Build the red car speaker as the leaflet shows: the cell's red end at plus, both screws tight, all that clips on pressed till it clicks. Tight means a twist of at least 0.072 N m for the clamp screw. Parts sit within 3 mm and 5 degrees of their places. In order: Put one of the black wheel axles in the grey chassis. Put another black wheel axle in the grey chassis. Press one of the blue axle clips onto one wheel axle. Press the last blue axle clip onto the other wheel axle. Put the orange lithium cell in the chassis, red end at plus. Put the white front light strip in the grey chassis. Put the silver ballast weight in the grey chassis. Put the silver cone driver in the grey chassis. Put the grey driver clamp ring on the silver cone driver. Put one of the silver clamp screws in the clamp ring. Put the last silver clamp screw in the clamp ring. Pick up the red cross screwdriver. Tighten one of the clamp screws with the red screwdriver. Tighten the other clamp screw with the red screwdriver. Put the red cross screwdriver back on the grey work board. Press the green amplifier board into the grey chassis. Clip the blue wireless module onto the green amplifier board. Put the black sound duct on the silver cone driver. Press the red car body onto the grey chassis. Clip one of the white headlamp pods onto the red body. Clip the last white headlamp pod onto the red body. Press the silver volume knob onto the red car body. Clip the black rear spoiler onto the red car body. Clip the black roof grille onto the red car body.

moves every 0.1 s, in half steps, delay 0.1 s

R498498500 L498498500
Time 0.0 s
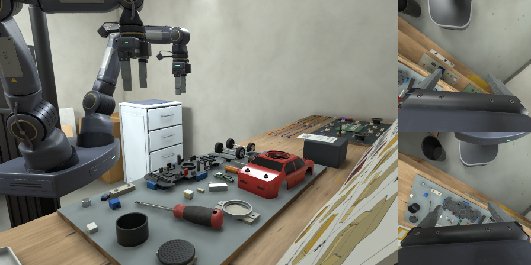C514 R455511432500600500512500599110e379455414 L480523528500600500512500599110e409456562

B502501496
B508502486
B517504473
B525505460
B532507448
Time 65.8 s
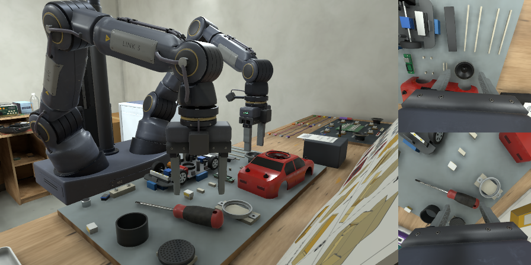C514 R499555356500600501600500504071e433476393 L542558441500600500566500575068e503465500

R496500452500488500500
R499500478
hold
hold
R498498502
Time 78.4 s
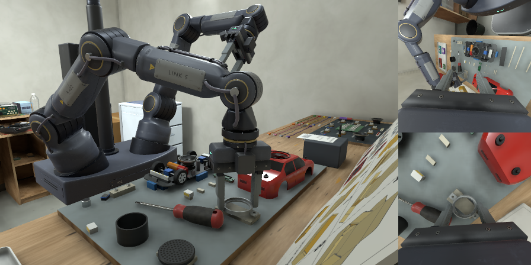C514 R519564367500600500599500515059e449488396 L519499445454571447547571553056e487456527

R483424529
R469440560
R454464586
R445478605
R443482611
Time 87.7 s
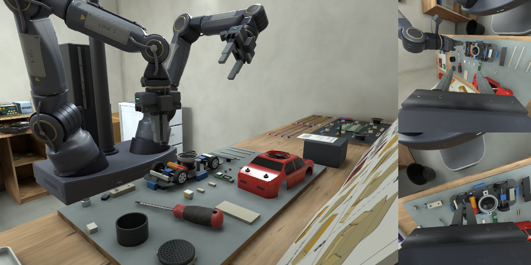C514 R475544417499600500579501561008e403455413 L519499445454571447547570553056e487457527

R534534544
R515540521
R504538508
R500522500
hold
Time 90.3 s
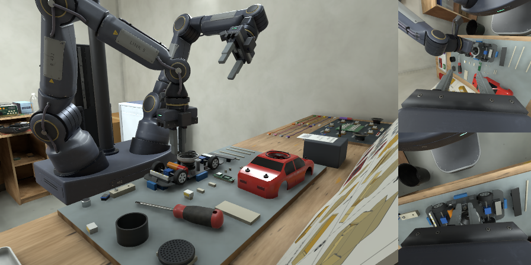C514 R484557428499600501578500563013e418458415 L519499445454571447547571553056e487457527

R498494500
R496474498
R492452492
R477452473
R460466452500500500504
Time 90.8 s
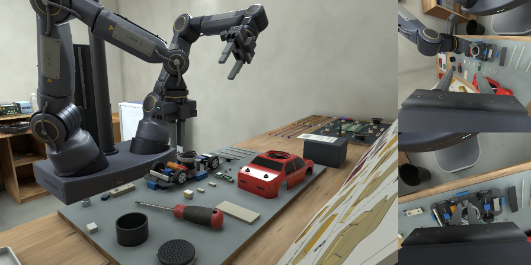C514 R483551427499600501578500563013e415457415 L519499445454571447547571553056e487457527

R441482427
R428496411
R419506404500502498500
R417510404
R420510408498500500500
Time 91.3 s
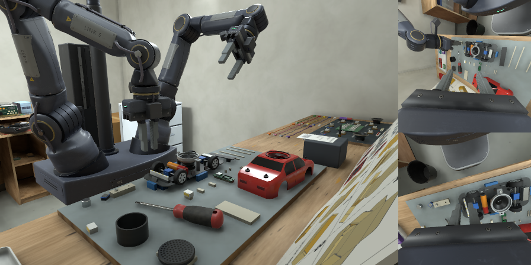C514 R465549405500600502578499563017e397455411 L519499445454571447547571553056e487457527

R428514411
R449532436498500500500
R468548459
R485548481
R496540492
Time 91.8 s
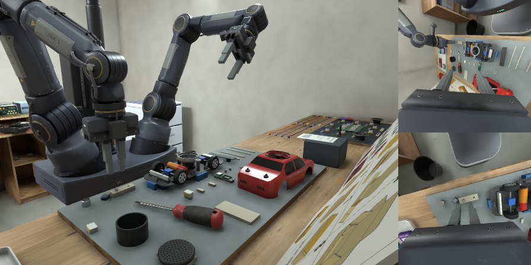C514 R451557388500600501578499563017e388455409 L519499445454571447547571553056e487457527

R500524498
hold
hold
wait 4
R500498502
hold
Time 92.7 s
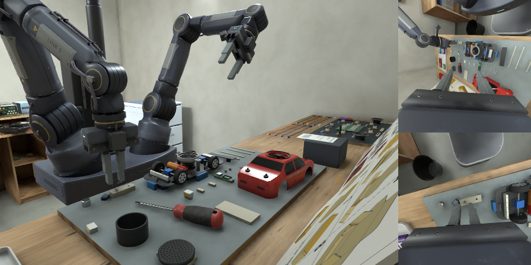C514 R451561387500600501578500563017e391456408 L519499445454571447547571553056e487457527

hold
hold
R500514500
R502528502
R500530502
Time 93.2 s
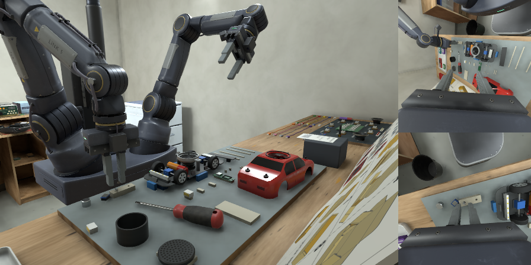C514 R451563387500600501578500563017e392456407 L519499445454571447547571553056e487457527

R498520500
R498508500
hold
hold
R500500500500500500483
hold
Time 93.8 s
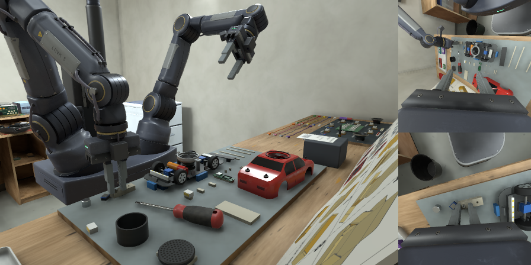C514 R451567387500600501578500563017e395457406 L519499445454571447547571553056e487457527

hold
hold
hold
hold
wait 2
R498474502
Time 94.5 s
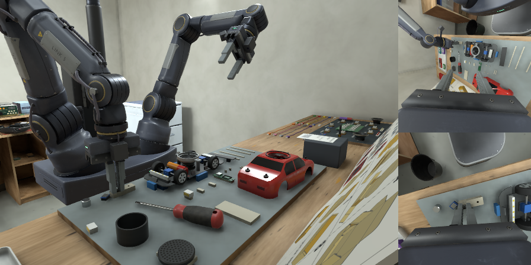C514 R451567387500600500578500563008e395457406 L519499445454571447547570553056e487457527

R500446504
R504422506
R512412507
R537430524
R566454541500498500500
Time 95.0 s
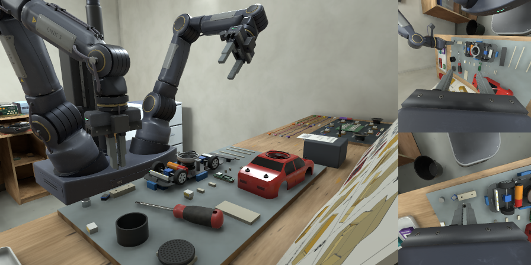C514 R453550388500600500578499563008e388455410 L519499445454571447547571553056e487457527

R591476554500496502500
R601488561500494500500
R605492563
R603490561500496498500
R601490559502494498500
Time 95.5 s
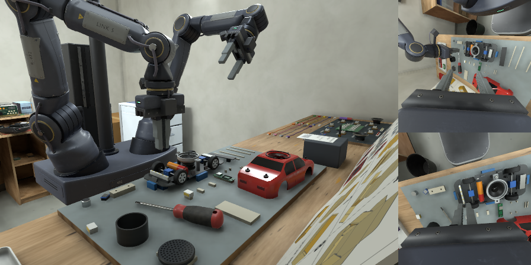C514 R480545403500600500576500565008e405456409 L519499445454571447547570553056e487457527

R591496554
R570516543500496500500
R545536528
R523540513500500498500
R506534504
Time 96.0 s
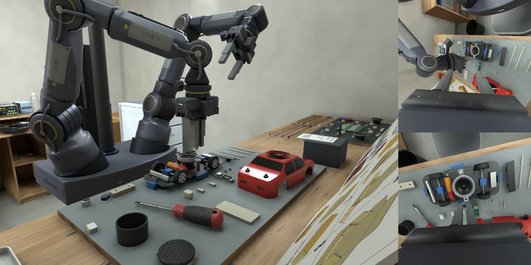C514 R499549414499600501573500568008e425462412 L519499445454571447547571553056e487457527

R498520500
hold
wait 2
R498500498
hold
hold
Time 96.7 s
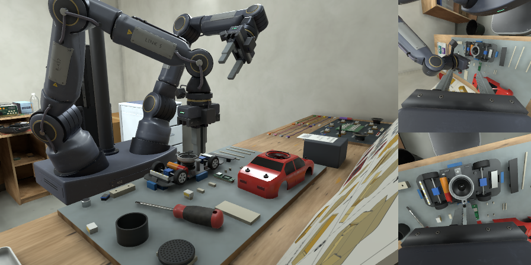C514 R499553414500600501574500568008e428463411 L519499445454571447547571553056e487457527

hold
hold
hold
R496498500
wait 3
R498502502
R496506504
R496508504
R496508502
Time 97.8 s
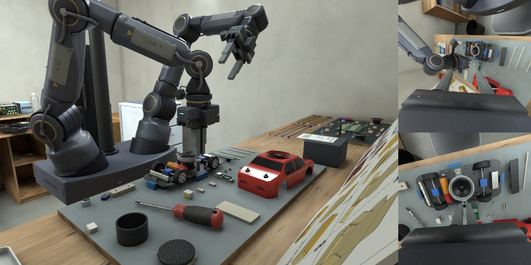C514 R499554414500600501574500568008e428463411 L519499445454571447547571553056e487457527

R498508502
R498508500
R498508500
R498508500
R498506500
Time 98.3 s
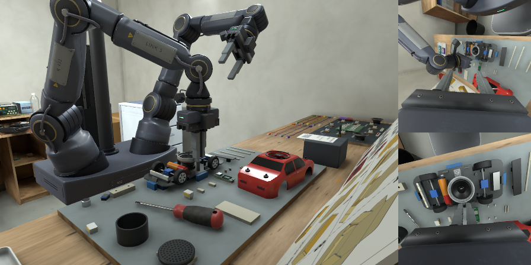C514 R499557414500600501574500568008e428463411 L519499445454571447547571553056e487457527

hold
hold
hold
R496498502500500500515
R496498502500500500505
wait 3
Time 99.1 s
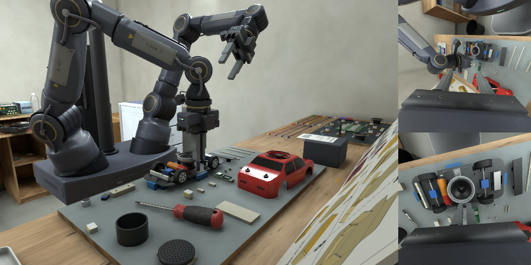C514 R499557414500600501574500568010e429463411 L519499445454571447547571553056e487457527

hold
R500486498
R500462494
R497450480500496498500
R492454454500490500500
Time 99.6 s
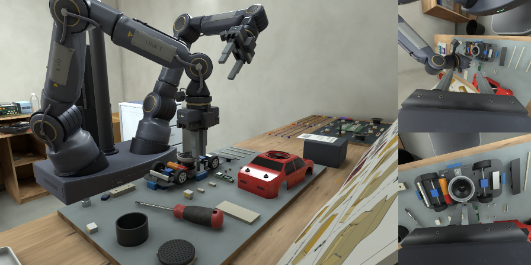C514 R499554414500600501574500568013e427463411 L519499445454571447547571553056e487457527

R488470422500484500532
R485486395500480500500
R482496379500476500500
R484500377498474500500
R482500379498474500500
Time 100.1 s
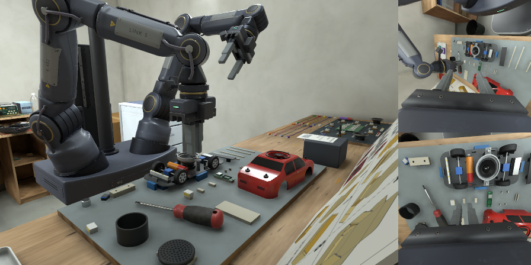C514 R496547392500600501562499578014e422464404 L519499445454571447547571553056e487457527

R479498383500472500500
R480510405500476500500
R485532433
R492544464
R497542484
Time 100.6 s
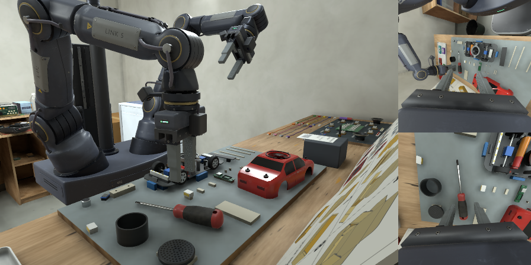C514 R491550365500600501545499589045e422469393 L519499445454571447547571553056e487457527

R498530498
R498512502
R498504502
R500500502
hold
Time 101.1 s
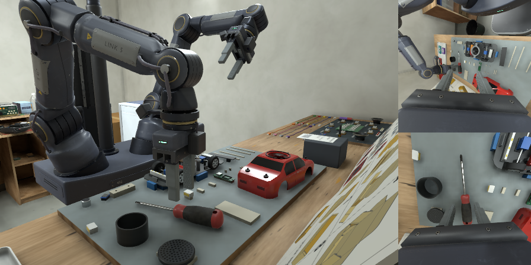C514 R491557363500600501545500589045e423471391 L519499445454571447547571553056e487457527

hold
hold
R498518504
R498536504
R498546502
R498544498
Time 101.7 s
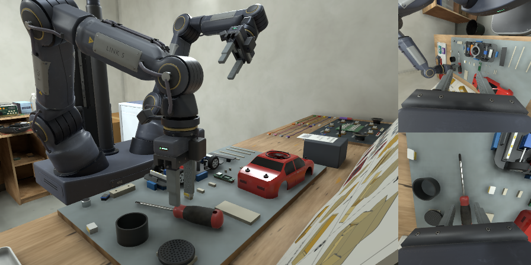C514 R491561363500600501545500589045e424472391 L519499445454571447547571553056e487457527

R498534498
R498522500
R498510502
R498504502
hold
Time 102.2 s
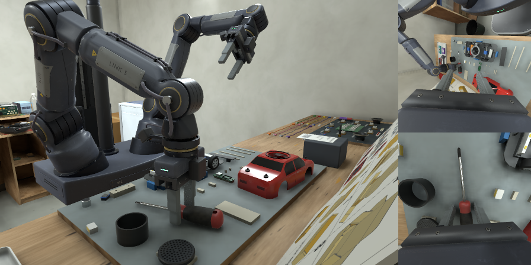C514 R491569363500600501545500589045e426475389 L519499445454571447547571553056e487457527

hold
R500498502500500500460
R500498502500500500460
R498498500500500500460
R498498500500500498464
hold
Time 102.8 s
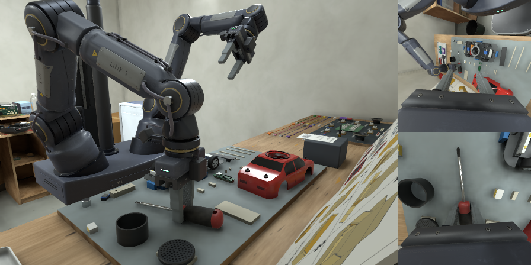C514 R491569363500600501545500589027e427475389 L519499445454571447547571553056e487457527

hold
hold
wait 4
R498472502
R498442504
R496410510
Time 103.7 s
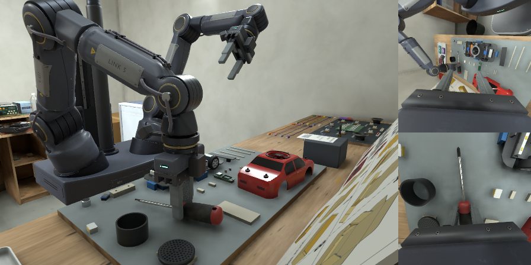C514 R491566363501600501545499589026e426474390 L519499445454571447547571553056e487457527

R495396520502494500500
R498408540510472490500
R499434562519448479500
R500444586524428467500
R501442604524420457500
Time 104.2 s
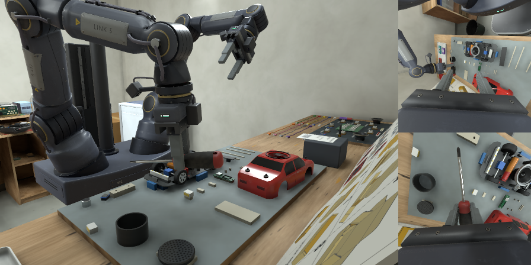C514 R491544374510599511519487597026e416467394 L519499445454571447547571553056e487457527

R499440612520420451500
R499440614517420445500 L496500498
R499442612511424441500 L481502481
R497444604507434442500 L462506462
R494456580506452452500 L445512440
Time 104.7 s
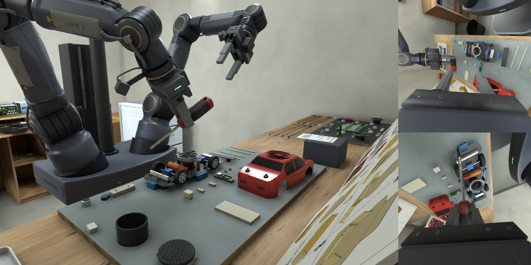C514 R492528403536584541442486580026e397462395 L517499442454571447547571553056e487457527

R495470554504466466500 L437516429
R497484528501482480500 L443514435
R500494510 L460510454
L477504477498500502500
R498498502
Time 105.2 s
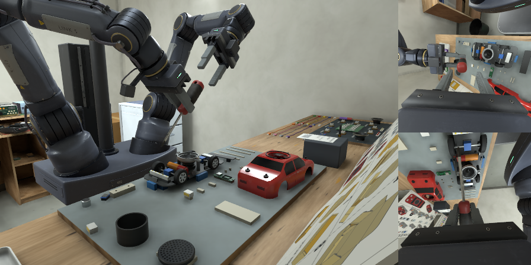C514 R492523413544574551425500566026e390461396 L504503427454571447547570553056e487456524

R498498502
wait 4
L500498502
hold
hold
hold
